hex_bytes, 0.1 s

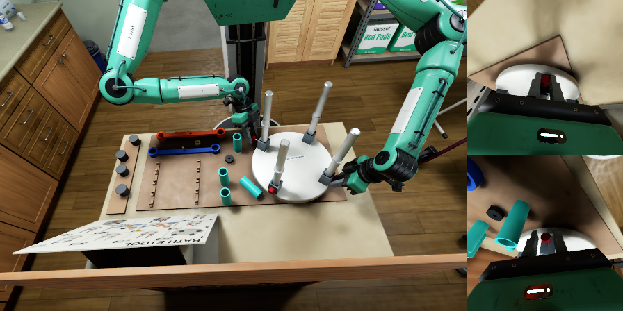R 34 707 538, 24 89 -39, 58 19 79, 31. L 305 702 340, -35 91 24, -57 0 -82, 18. Base. Camera 766, -5 84 54, 100 5 0

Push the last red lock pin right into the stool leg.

800800800800800800B88800800800800800800FFF800800800
